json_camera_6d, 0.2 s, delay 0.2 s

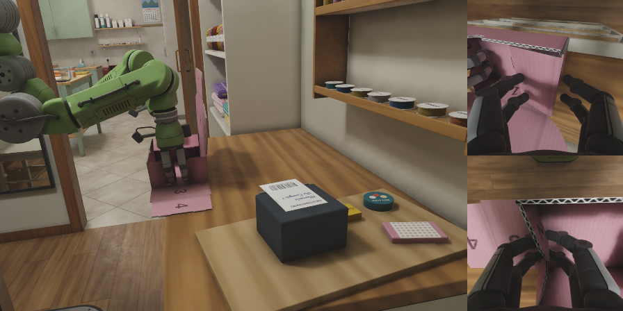R -146 56 897, 13 93 33, -18 -31 93, 0, tips 18 -6 144, 18 6 144, -18 6 145, -18 -7 145. L -184 -49 1058, 41 91 8, -16 -1 99, 61, tips 18 35 146, 18 -41 147, -18 -36 146, -18 35 146. Base. Camera 1193, -6 -94 -32
{"right": {"position": [-0.146, 0.056, 0.897], "rotation": [-0.976, 0.177, -0.127, -0.178, -0.309, 0.934], "gripper": 0.000, "thumb": [0.018, -0.006, 0.144], "index": [0.018, 0.006, 0.144], "middle": [-0.018, 0.006, 0.145], "ring": [-0.018, -0.007, 0.145]}, "left": {"position": [-0.184, -0.049, 1.058], "rotation": [-0.900, 0.413, -0.141, -0.160, -0.012, 0.987], "gripper": 0.061, "thumb": [0.018, 0.035, 0.146], "index": [0.018, -0.041, 0.147], "middle": [-0.018, -0.036, 0.146], "ring": [-0.018, 0.035, 0.146]}, "base": [0.000, 0.000, 0.000]}

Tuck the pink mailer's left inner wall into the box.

{"right": {"position": [-0.146, 0.057, 0.897], "rotation": [-0.977, 0.171, -0.130, -0.178, -0.310, 0.934], "gripper": 0.000, "thumb": [0.019, 0.017, 0.130], "index": [0.018, -0.026, 0.123], "middle": [-0.018, -0.027, 0.122], "ring": [-0.018, 0.028, 0.121]}, "left": {"position": [-0.182, -0.022, 1.068], "rotation": [-0.905, 0.410, -0.118, -0.166, -0.085, 0.982], "gripper": 0.045, "thumb": [0.018, 0.029, 0.145], "index": [0.018, -0.032, 0.146], "middle": [-0.018, -0.026, 0.145], "ring": [-0.018, 0.026, 0.145]}, "base": [0.000, 0.000, 0.001]}
